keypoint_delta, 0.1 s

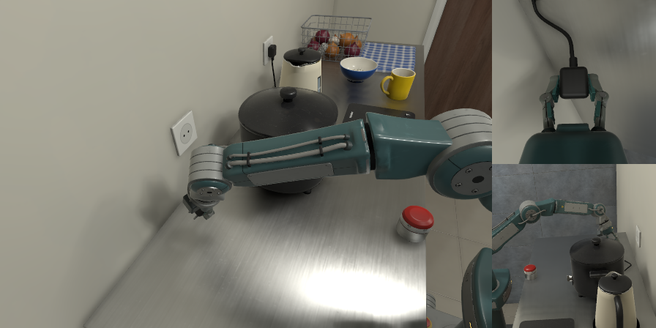R -129 497 431, -26 88 39, 61 46 -65, 35. Camera 572, -4 66 75, 100 6 0

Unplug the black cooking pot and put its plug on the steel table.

R496527496509505496503495515
